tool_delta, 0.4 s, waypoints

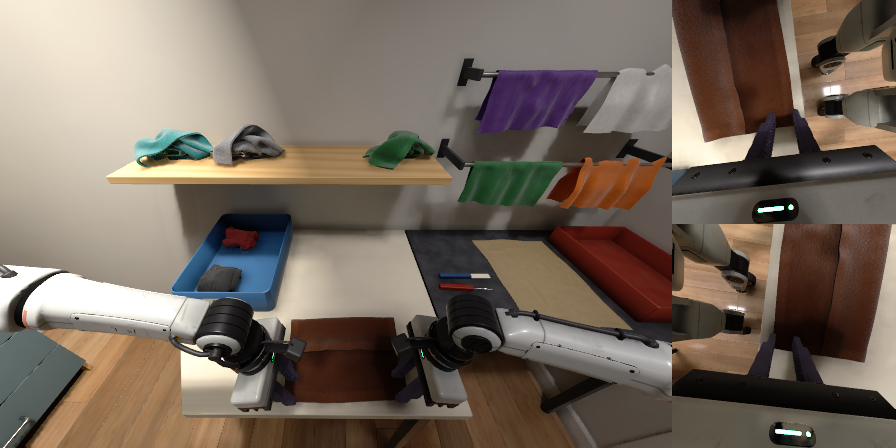R 136 557 165, -22 98 0, 1 0 100, 31. L -95 557 160, 23 97 0, -1 0 -100, 31. Base. Head 0 38. Camera 576, 0 61 79, 100 0 0

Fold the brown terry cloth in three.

R499500505 L499500507500500500501
